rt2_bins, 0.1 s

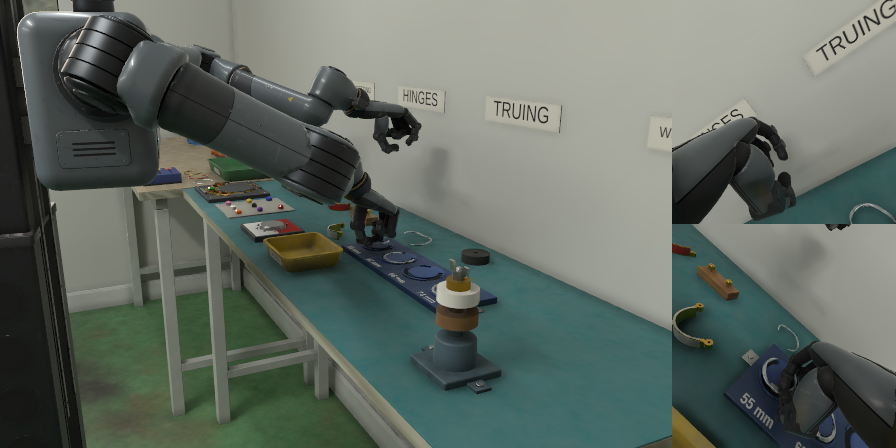R 539 127 23, -4 1 -100, 95 29 -3, 0, tips 17 38 107, 24 52 109, 6 44 69, -13 41 62. L 648 255 202, 37 2 -93, -90 -26 -36, 7, tips 17 -30 108, 25 -63 109, 6 -44 75, -13 -40 67. Camera 154 -1088 433, 24 93 -27, 97 -25 -1

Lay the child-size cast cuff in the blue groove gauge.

0 129 128 127 129 130 131 254 128 128 128 128 128 128 128 128 128 128 128 128 128 128 128 128 128 128 238 128 128 128 128 128 128 128 128 128 128 128 128
